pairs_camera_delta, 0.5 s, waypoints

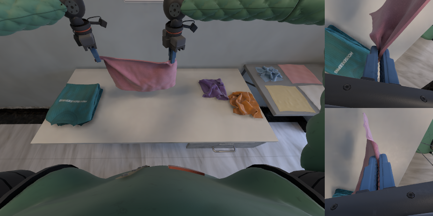R 46 -236 574, 0 55 83, 49 73 -48, 5. L -316 -242 573, 0 55 83, 41 76 -50, 5. Base. Head 0 56. Camera 1578, 1 -55 -83

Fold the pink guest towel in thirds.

R: position x=+4 y=+0 z=+0 rotation rx=+0.0 ry=+0.0 rz=+0.2 grip=-2 | L: position x=+4 y=+0 z=-1 rotation rx=+0.0 ry=-0.1 rz=+0.3 grip=-2 | base forward=+0 left=+4 turn_left=+0.0
